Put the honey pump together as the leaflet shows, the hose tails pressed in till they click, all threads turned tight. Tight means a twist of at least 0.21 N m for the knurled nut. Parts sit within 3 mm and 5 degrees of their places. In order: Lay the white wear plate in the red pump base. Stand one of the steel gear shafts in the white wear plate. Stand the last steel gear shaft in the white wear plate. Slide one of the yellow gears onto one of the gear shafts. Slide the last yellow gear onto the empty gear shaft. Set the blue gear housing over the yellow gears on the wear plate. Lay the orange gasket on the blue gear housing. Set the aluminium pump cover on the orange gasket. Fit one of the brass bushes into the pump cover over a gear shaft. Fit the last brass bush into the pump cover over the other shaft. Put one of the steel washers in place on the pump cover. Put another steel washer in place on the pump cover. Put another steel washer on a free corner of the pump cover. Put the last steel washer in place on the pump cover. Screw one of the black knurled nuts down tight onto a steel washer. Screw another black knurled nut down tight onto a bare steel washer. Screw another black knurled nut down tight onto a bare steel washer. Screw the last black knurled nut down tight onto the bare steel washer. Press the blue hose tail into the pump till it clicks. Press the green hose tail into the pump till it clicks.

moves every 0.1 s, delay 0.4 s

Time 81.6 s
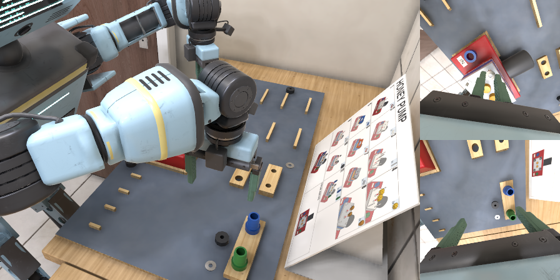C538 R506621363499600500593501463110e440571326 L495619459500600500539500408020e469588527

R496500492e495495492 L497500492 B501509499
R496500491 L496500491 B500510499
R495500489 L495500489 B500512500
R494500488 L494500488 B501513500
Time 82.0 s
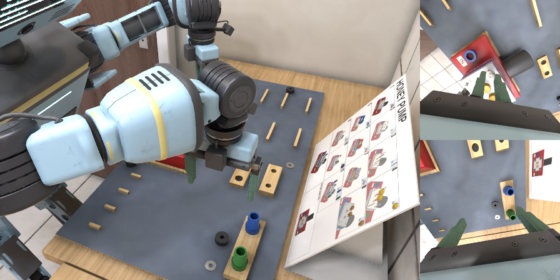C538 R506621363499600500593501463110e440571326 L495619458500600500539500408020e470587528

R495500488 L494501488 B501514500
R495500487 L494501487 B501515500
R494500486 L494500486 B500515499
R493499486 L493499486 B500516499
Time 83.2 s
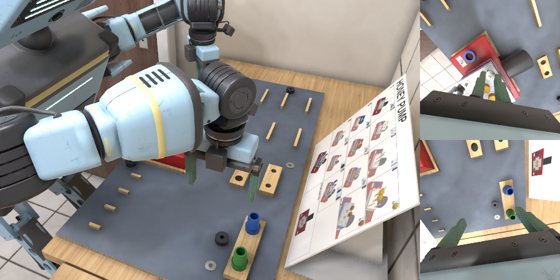C538 R506621363499600500593501463110e439569326 L495619458500600500538500408020e487582532

R495500491500499500500 L495500490 B501511500
R496501491 L496500491 B500510500
R497500492 L496499491 B500509500
R497499494 L496499493 B500507500
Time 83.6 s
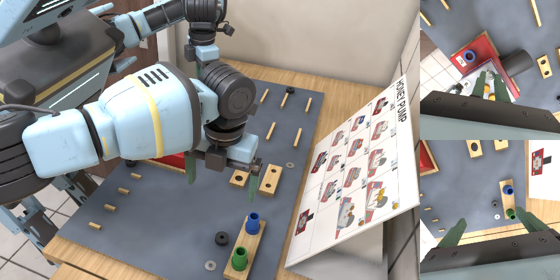C538 R506621363499600500593501463110e438569328 L495619458500600500538500408020e492581533

R498500495 L498500495 B500505500
R498501496 L499501497 B500504500
L499500498
hold
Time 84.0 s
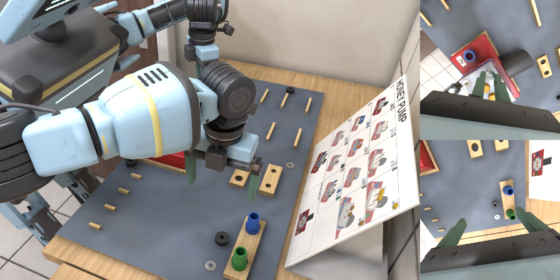C538 R506621363499600500593501464110e438569329 L495619458500600500538500408020e496580533

R500500499
hold
hold
hold
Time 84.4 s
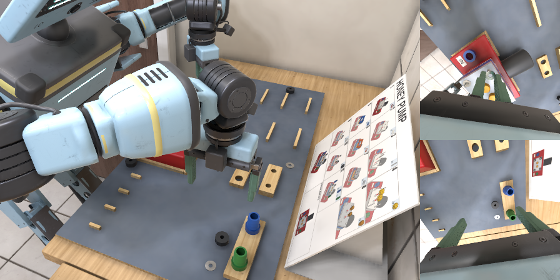C538 R506621363499600500593501464110e437570329 L495619458500600500538500408020e498579534

R499503494500507500460 L499505501
R497508488500514500460 L498509502
R496516482500520500460 L498508502
R496522480500525500460 L499504501
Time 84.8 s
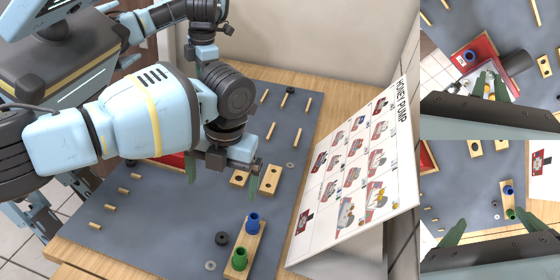C538 R506621363499600500593501464110e437570329 L495619458500600500538500408020e498579533

R495525479500528500461 L500504500
R495526479500528500500 L500507499
R496527480500528500500 L500510500
R496528482500528500500e493507491 L500511500
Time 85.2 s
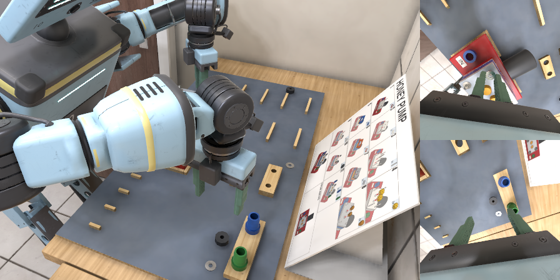C538 R505626357499600500582501443067e435571326 L494622459500600500538500408020e498581534

R497528484500527499500 L500508500
R497527486500526499500
R497524491500521500500
R499517495499515500500
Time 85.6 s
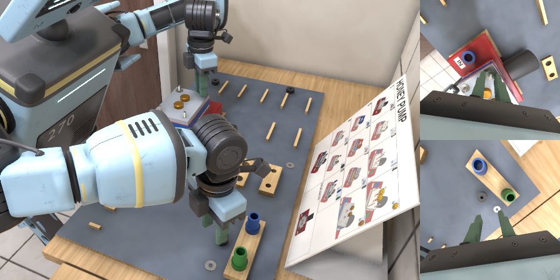C538 R503638348499600500551501414035e432576321 L494625459500600500538500408020e498582535

R500509498499508500500
hold
hold
hold
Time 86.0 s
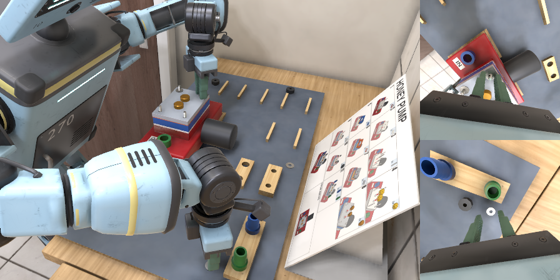C538 R501649343500600500518500402035e430579318 L494626459500600500538500408020e498583535

R500503500
R500508500
R500511500
R500511500
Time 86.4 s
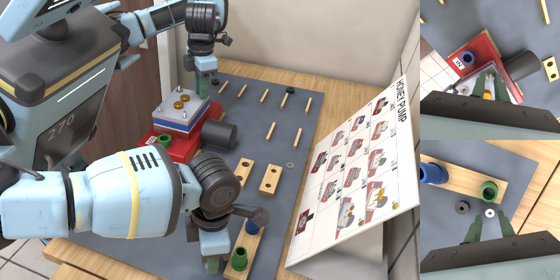C538 R501651343500600500513500401035e430580318 L494626459500600500538500408020e498583535

R500508500501500500500
hold
hold
R500502500500500500481 L500501500500500500515
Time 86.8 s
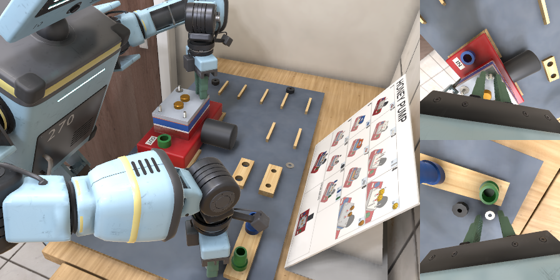C538 R501654343500600500514500401035e431581318 L494626459500600500538500408020e498583535

hold
hold
hold
hold
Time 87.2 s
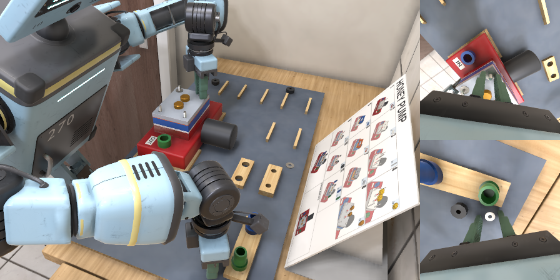C538 R501655343500600500513500401035e431582317 L494626459500600500538500408020e498583535

R500502501500500500495
L500500501
R500501500
R500495500 L500494500
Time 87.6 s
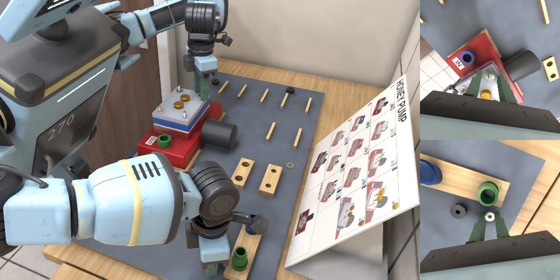C538 R501655343500600500513500401021e431582317 L494626458500600500538500408034e498583535

R500486500 L501485500
R497478508 L507481495
R492476522 L518484487
R489477535e500481507 L530493479e509495478
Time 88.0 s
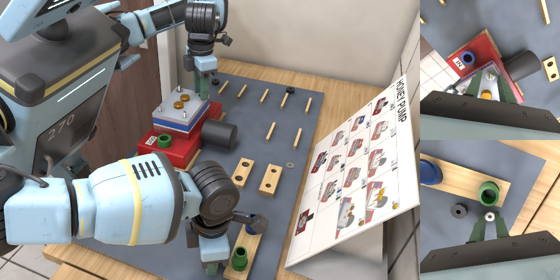C538 R501655343500600500513500401021e431582317 L494626459500600500538500408035e498583535

R486479542 L538503474e510497474
R484480546 L541510472
R483481547 L541514471
R483482547 L541516471
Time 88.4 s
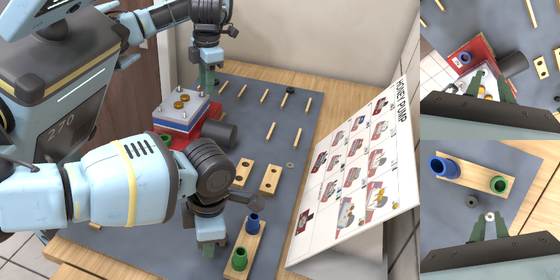C538 R499646349500600500513500401021e430578318 L499619455500600500538500408035e499580531

R484483548 L541518471
R484484548e510484520 L541520472e507507467
R483484548e510482523 L541522472e506507465
R483485548e510483524 L539523473e505510463
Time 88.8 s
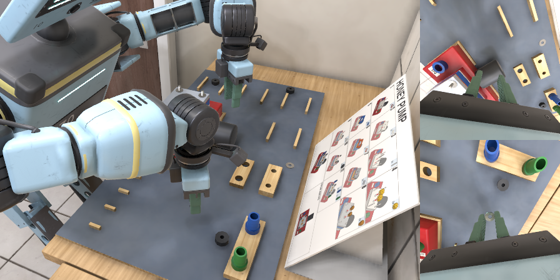C538 R492637369500600500513500401021e431570322 L517624443499600500538501408035e504581519

R483485549e511485526 L538525473e503513461
R483486549e511486528 L537527473e501514459
R484487548e510486531 L536530475e498516457
R484488548 L529529480
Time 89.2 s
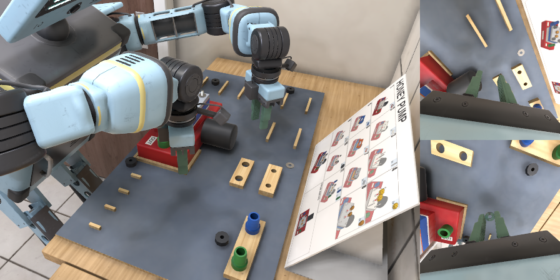C538 R485630390500600500513500401021e435563331 L535632430499600500538501408035e507584504

R483488549 L519526487
R483489550 L510518493
R483491549 L504508498
R486496541
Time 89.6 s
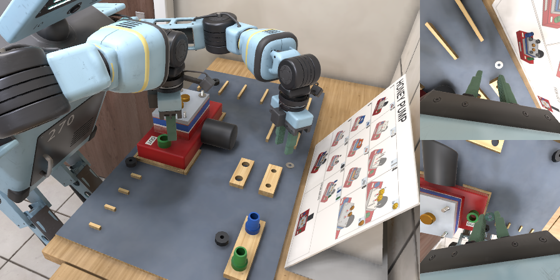C538 R478624411500600500513500401021e440556344 L550644419499600500538501408035e508590485

R490504528
R495507515
R498504505
hold
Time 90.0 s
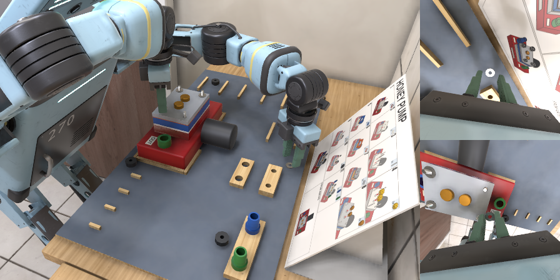C538 R470619433500600500513500401021e443552360 L554650417500600500538500408035e507595478

hold
hold
R500502499 L500505500
R500504499 L500510500
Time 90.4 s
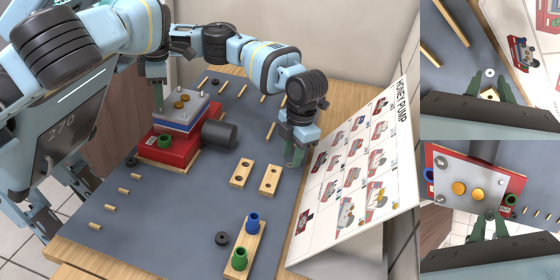C538 R468621439500600500513500401021e445551366 L554650417500600500538500408035e507595478

R500506499 L500512500
R500507500 L500511500500499500500
R500510500 L500507500
R499512500 L500503500
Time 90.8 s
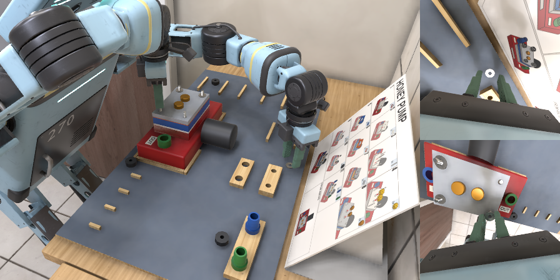C538 R468622438500600500513500401021e445552366 L554651417500600500538500408035e507595478

R500508500
hold
hold
R500501500500500501521 L500502500500500500481
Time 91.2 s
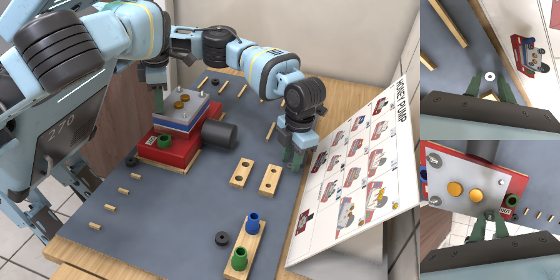C538 R468625438500600500513500401021e446553366 L554655417500600500539500408035e507597478

hold
R500501499500500500500
hold
hold
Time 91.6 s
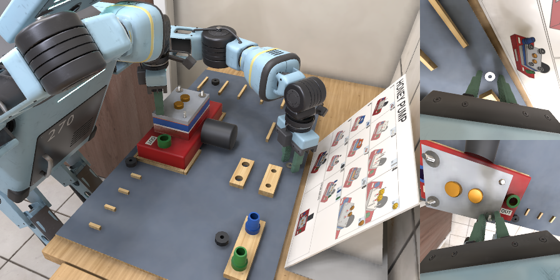C538 R468626438500600500513500401021e446553366 L554655417500600500539500408035e507597478

hold
R501499499
R501491498500499500500
R501481498500496500500
